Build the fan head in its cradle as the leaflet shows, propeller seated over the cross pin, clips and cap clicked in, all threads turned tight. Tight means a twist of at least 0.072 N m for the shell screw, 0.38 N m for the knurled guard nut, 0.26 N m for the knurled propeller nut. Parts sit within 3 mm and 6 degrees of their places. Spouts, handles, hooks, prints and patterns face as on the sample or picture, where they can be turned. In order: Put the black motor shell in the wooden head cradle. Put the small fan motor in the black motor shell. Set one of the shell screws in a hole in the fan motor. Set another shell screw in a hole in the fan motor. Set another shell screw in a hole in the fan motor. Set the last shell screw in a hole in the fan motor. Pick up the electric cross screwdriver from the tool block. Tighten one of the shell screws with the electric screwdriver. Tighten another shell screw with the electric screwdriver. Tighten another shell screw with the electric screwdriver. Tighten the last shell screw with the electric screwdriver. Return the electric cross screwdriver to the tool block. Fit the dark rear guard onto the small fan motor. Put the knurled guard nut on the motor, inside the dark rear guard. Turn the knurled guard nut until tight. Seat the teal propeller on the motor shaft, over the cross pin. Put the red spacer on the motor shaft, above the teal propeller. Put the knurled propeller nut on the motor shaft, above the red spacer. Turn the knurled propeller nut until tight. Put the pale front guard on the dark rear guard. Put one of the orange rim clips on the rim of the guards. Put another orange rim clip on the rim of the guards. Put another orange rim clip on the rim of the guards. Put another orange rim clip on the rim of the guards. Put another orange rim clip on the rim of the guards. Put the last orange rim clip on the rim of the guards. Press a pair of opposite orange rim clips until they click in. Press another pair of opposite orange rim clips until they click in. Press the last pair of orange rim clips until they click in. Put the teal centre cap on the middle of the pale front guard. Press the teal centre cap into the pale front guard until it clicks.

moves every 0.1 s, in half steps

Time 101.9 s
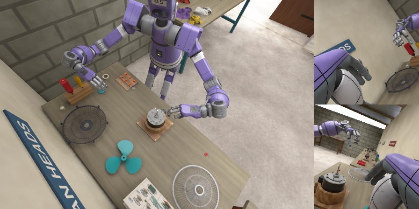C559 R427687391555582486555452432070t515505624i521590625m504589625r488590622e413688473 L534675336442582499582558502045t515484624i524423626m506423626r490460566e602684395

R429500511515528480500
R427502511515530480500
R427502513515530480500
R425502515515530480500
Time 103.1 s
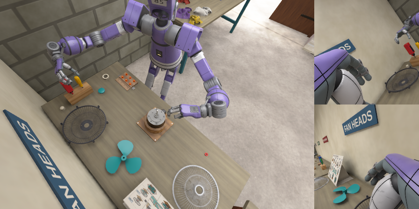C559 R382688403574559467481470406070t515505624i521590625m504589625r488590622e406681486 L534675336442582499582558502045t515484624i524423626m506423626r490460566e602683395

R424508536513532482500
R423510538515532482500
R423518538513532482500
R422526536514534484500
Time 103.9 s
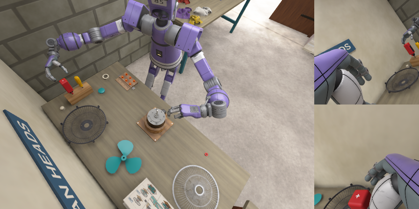C559 R353702415564550442435496424070t515505624i521590625m504589625r488590622e403678492 L534675336442582499582558502045t515484624i524423626m506423626r490460566e602683395

R479580509507526493500
R492564501504514497500
R500540498502506500500
hold
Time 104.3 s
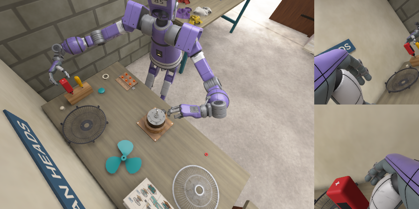C559 R351713416560550438428500431070t515505624i521590625m504589625r488590622e406683493 L534675336442582499582558502045t515484624i524423626m506423626r490460566e602683395

hold
R500500500
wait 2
R510510486
R520522475500498500500
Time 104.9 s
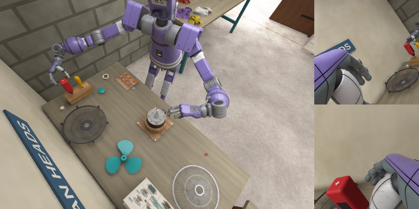C559 R352714415560550438428499431070t515505624i521590625m504589625r488590622e406683493 L534675336442582499582558502045t515484624i524423626m506423626r490460566e602683395

R526528470e508516497
R526522472
R523518478
R518514483
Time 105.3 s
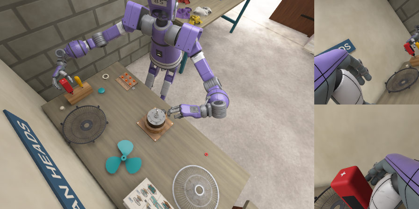C559 R357719409560550438429499430070t515505624i521590625m504589625r488590622e408687493 L534675336442582499582558502045t515484624i524423626m506423626r490460566e602684395

R509508491
hold
hold
R500500500t500502500i500498500m500497500r500498500
Rt500505500i500495500m500495500r500495500
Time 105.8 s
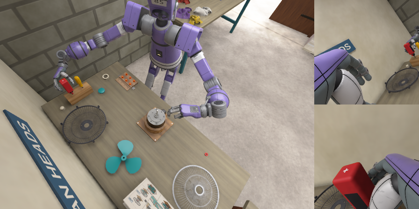C559 R358720408560550438429499430069t515505624i521589625m504589625r488590622e409688493 L534675336442582499582558502045t515484624i524423626m506423626r490460566e602684395

Rm500495500
Rt500504500i500495500m500495500r500495500
Rt500504500i500495500m500495500r500495500
Rt500504500i500495500m500495500r500495500
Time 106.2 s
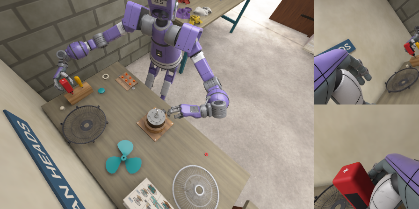C559 R358720408560550438429499430058t515510624i521583625m504582625r488583622e409688493 L534675336442582499582558502045t515484624i524423626m506423626r490460566e602684395

Rt500504500i500495500m500495500r500495500
Rt500504500i500495500m500495500r500495500
Rt500504500i500495500m500496500r500495500
Rt500504500i500495500m500496500r500495500
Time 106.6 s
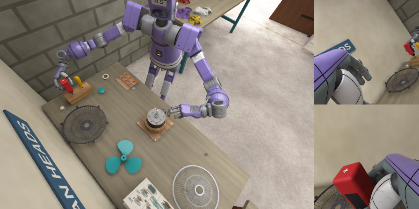C559 R358720408560550438429499430047t515515624i521577625m504576625r488577622e409688493 L534675336442582499582558502045t515484624i524423626m506423626r490460566e602684395

Rt500504500i500495500m500496500r500495500
Rt500504500i500495500m500496500r500495500
Rt500504500i500495500m500496500r500495500
Rt500501500i500499500m499500500r500499500
